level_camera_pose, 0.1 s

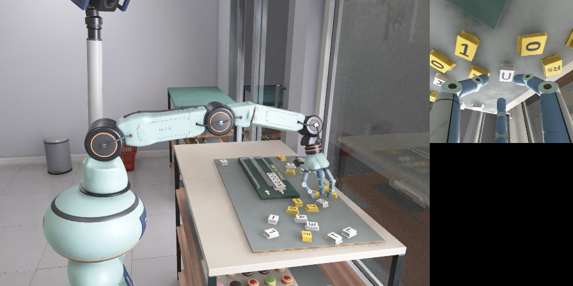R 394 598 1259, 19 95 -26, 97 -15 18, 51, tips 0 -34 146, 29 17 147, -29 17 146. Base. Camera 658, 0 31 95, 100 -1 0
R599650565519595474597485518051t500500500i500500500m500500500 B500500500

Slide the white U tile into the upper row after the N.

R599649565518597482589492544052t500499500i501501500m499501500
